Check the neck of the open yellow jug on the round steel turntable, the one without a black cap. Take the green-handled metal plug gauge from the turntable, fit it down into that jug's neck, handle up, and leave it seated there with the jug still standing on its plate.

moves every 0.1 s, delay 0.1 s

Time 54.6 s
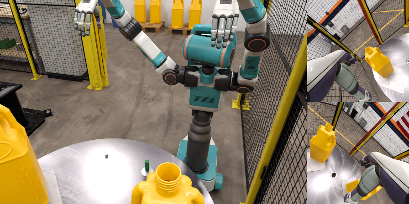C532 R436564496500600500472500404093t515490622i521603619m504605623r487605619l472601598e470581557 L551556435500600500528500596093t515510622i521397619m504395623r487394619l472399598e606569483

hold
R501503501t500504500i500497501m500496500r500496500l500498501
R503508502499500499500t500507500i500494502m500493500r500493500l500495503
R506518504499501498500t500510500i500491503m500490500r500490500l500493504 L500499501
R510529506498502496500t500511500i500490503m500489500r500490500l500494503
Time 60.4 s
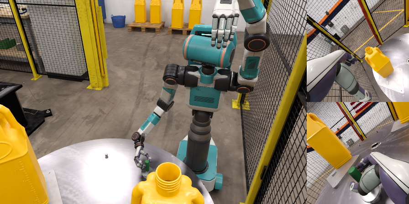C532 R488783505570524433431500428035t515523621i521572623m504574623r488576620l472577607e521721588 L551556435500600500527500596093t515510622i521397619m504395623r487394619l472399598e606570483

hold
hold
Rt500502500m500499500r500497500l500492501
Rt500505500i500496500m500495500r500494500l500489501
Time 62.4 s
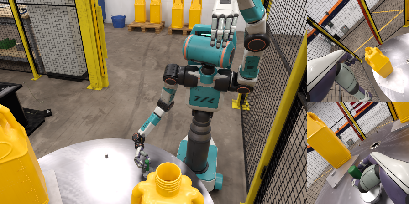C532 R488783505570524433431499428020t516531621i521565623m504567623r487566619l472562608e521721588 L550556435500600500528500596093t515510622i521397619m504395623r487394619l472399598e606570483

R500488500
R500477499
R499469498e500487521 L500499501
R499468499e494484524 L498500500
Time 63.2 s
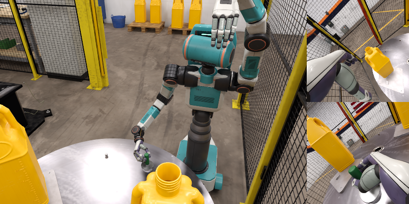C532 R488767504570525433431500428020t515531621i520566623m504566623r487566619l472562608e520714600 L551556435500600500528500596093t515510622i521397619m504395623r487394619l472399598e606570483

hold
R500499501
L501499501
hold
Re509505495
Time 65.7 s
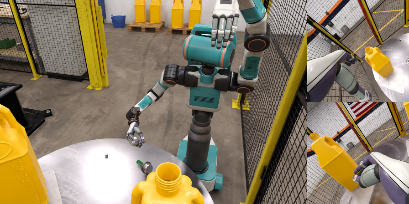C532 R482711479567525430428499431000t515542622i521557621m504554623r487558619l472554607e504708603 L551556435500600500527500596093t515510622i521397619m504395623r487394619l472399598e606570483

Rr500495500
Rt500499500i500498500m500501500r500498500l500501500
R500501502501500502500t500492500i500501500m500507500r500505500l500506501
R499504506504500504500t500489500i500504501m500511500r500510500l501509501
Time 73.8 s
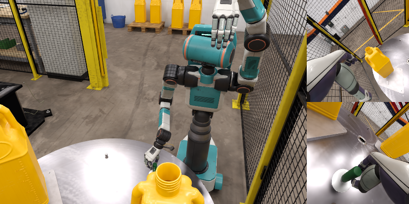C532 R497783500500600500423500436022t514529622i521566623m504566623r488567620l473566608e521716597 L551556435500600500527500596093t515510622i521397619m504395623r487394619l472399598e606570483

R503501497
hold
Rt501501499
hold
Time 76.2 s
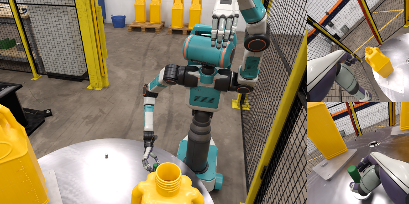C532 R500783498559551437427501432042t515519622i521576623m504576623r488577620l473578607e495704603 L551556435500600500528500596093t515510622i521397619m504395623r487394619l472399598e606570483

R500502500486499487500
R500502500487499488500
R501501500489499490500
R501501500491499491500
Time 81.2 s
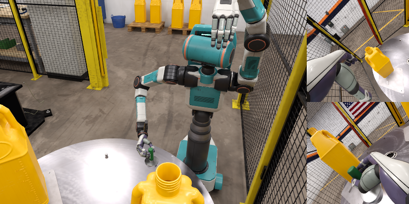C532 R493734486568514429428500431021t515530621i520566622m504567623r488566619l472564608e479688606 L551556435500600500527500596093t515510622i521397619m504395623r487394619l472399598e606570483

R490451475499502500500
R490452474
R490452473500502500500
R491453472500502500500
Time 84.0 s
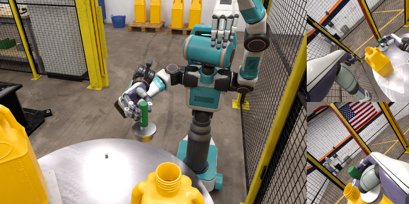C532 R491598396548517414413495450021t515530621i520566622m504567623r488566619l472564608e464661493 L551556435500600500527500596093t515510622i521397619m504395623r487394619l472399598e606570483

R522472460
R522479459
R521487459
R521493460
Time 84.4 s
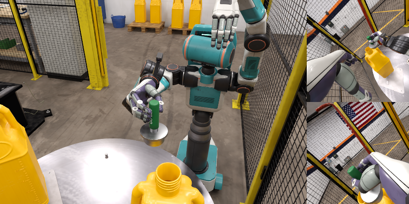C532 R501587376548516414413496451021t515530621i520566622m504567623r488566619l472564608e481646477 L551556435500600500527500596093t515510622i521397619m504395623r487394619l472399598e606570483

R518499464
R515505469
R511508475e516495493
R508510481e511497495
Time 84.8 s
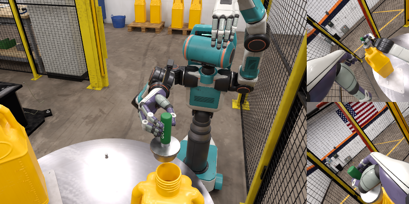C532 R507589362548516414413495451021t515530621i520566622m504567623r488566619l472564608e490641472 L551556435500600500527500596093t515510622i521397619m504395623r487394619l472399598e606570483

R505509488
R503508493
R501505497
R501503500500501501500
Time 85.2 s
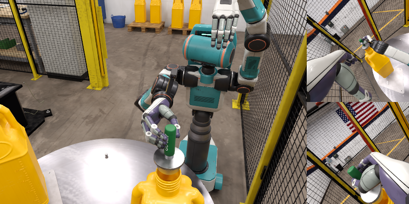C532 R508593357548516414413495451021t515530621i520566622m504567623r488566619l472564608e493642471 L551556435500600500528500596093t515510622i521397619m504395623r487394619l472399598e606570483

R501501501
R501499501500500500500
hold
R500498501
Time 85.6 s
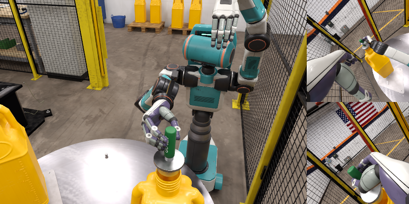C532 R508593357547517413413495451021t515530621i520566622m504567623r488566619l472564608e493642471 L551556435500600500527500596093t515510622i521397619m504395623r487394619l472399598e606570483

hold
hold
hold
R501497502
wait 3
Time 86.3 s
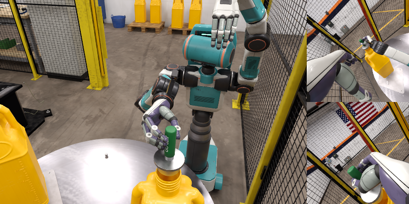C532 R508593358547516413413495451021t515530621i520566622m504567623r488566619l472564608e493642471 L551556435500600500527500596093t515510622i521397619m504395623r487394619l472399598e606570483

R500501502
R500504502501500499500
R499506501
R499506501501500499500
R499505501501500499500
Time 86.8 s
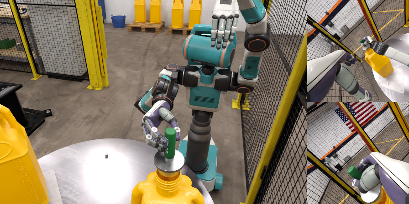C532 R508595358547517414413496451021t515530621i520566622m504567623r488566619l472564608e492643471 L551556435500600500528500596093t515510622i521397619m504395623r487394619l472399598e606570483

R500503502
hold
hold
hold
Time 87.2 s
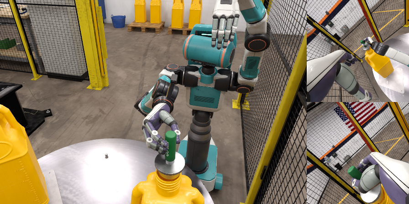C532 R509597358548517414413498451021t515530621i520566622m504567623r488566619l472564608e492645471 L551556435500600500527500596093t515510622i521397619m504395623r487394619l472399598e607570483

hold
hold
R498498501
R497498501i501484496m501489496r500495499
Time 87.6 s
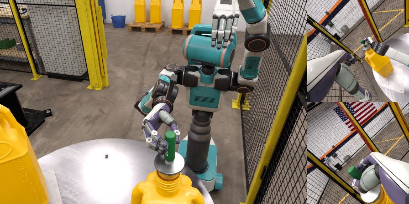C532 R508597358548517414413498451021t515530621i520566622m504567623r488566619l472564608e492645471 L551556435500600500527500596093t515510622i521397619m504395623r487394619l472399598e606570483

hold
R501498501
R502498501
L501499501
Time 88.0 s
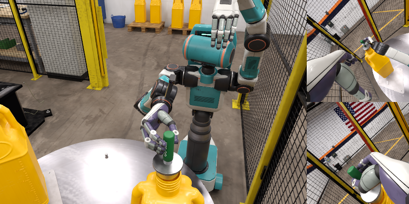C532 R508597358548517414413498451021t515530621i522566623m504567623r487566620l472564608e492645471 L551556435500600500528500596093t515510622i521397619m504395623r487394619l472399598e606570483

R501498502
R502498502
R503499502
R503500502
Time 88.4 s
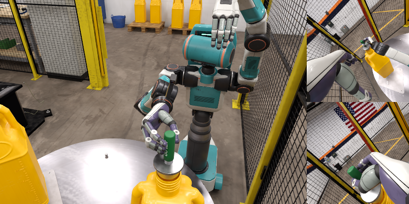C532 R508597358548517414413498451021t515530621i522566623m504567623r487566620l472564608e492645471 L551556435500600500527500596093t515510622i521397619m504395623r487394619l472399598e606570483

hold
R500500501
hold
R500499501
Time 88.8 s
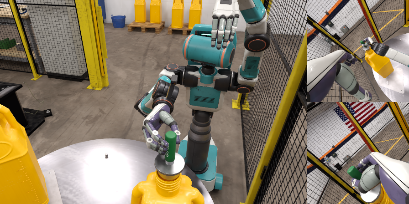C532 R509598358548517414413498451021t515530621i522566623m504567623r487566620l472564608e492646471 L551556435500600500527500596093t515510622i521397619m504395623r487394619l472399598e606570483

hold
hold
hold
hold
R502498502t504529488r500494498
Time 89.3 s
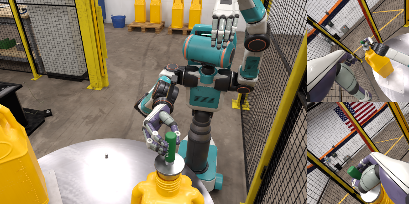C532 R509598358548517414413498451021t515530621i522566623m504567623r487566620l472564608e492646471 L551556435500600500527500596093t515510622i521397619m504395623r487394619l472399598e606570483

R502498502
hold
hold
hold
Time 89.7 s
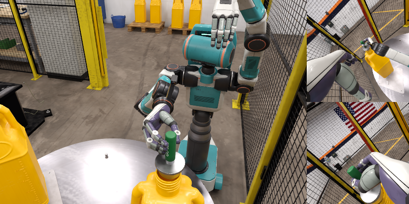C532 R509598358547517414413498451021t516530622i522566623m504566623r487565619l472564608e492646471 L551556435500600500528500596093t515510622i521397619m504395623r487394619l472399598e606570483

R501497501
hold
R500498500
R498498501 L500499502
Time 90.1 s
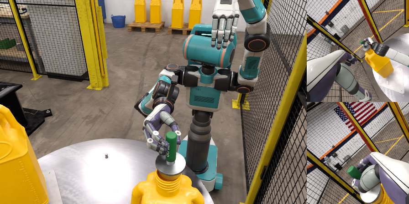C532 R509598358548517414413498451021t516530622i522566623m504566623r487565619l472564608e492646471 L551556435500600500527500596093t515510622i521397619m504395623r487394619l472399598e606570483

hold
Rt502530487r501496499
R499498501
hold
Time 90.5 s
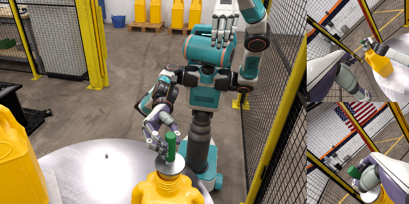C532 R509598358548517414413498451021t516530622i522566623m504566623r487565619l472564608e492646471 L551556435500600500527500596093t515510622i521397619m504395623r487394619l472399598e606570483

R499499501
R500500501
R501501501
hold
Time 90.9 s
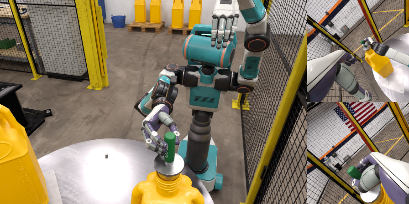C532 R508598358548517414413498451021t515530622i522566623m504566623r487566619l472564608e492646471 L551556435500600500528500596093t515510622i521397619m504395623r487394619l472399598e606570483

R500500501
R500499501
hold
hold
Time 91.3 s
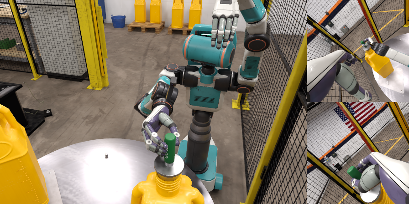C532 R508599358548517414413498451021t515530622i522566623m504566623r487566619l472564608e492646471 L551556435500600500528500596093t515510622i521397619m504395623r487394619l472399598e606570483

R500499501
R500501501
R500503501
R500504502
R500505502
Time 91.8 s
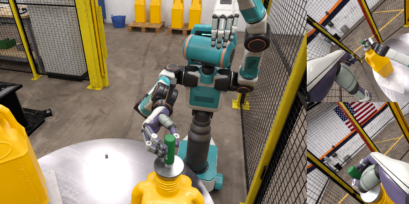C532 R508600358548517414413498451021t515530622i522566623m504566623r487566619l472564608e491647471 L551556435500600500527500596093t515510622i521397619m504395623r487394619l472399598e606570483

R500506501
R501506501
R501506501
R500505501e496503502
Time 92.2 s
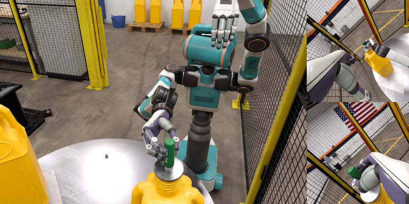C532 R508604358548517414413497451021t515530622i522566623m504566623r487566619l472564608e491650472 L551556435500600500527500596093t515510622i521397619m504395623r487394619l472399598e606570483

R500504501
R501502501
R501501501
hold
